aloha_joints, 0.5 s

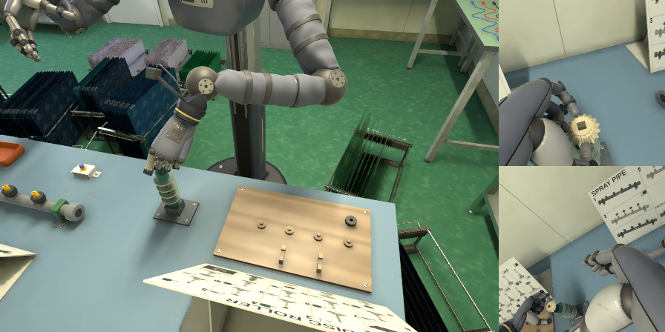R joints 46 41 -21 122 -110 78 -86, 510 -100 436, -1 90 -44, 93 -15 -33, 96, tips 15 -12 123, 21 106 124, 4 106 125, -13 107 122, -28 104 102. L joints 28 44 -38 115 30 -65 75, 552 164 188, 14 -48 -87, -96 -29 1, 23, tips 17 -20 107, 17 -72 108, 6 -44 66, -10 -42 59, -21 -41 53. Torso joints 852. Base. Camera 840 617 676, -57 -38 -73, -51 86 -4
[0.484, 0.761, -0.657, 2.005, 0.525, -1.140, 1.310, 0.24, 0.017, -0.020, 0.107, 0.017, -0.072, 0.108, 0.006, -0.044, 0.066, -0.010, -0.042, 0.059, -0.021, -0.041, 0.053, 0.798, 0.723, -0.372, 2.132, -1.915, 1.357, -1.494, 1.00, 0.015, -0.012, 0.123, 0.021, 0.106, 0.124, 0.004, 0.106, 0.125, -0.013, 0.107, 0.122, -0.028, 0.104, 0.102, 0.852, 0.000, 0.000, 0.000]

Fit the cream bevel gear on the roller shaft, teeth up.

[0.466, 0.760, -0.658, 1.994, 0.507, -1.120, 1.314, 0.08, 0.017, -0.024, 0.106, 0.018, -0.068, 0.107, 0.006, -0.045, 0.065, -0.010, -0.042, 0.059, -0.021, -0.041, 0.053, 0.798, 0.723, -0.372, 2.132, -1.916, 1.357, -1.494, 1.00, 0.015, -0.012, 0.123, 0.021, 0.106, 0.124, 0.004, 0.106, 0.125, -0.013, 0.107, 0.122, -0.028, 0.104, 0.102, 0.852, 0.000, 0.000, 0.000]
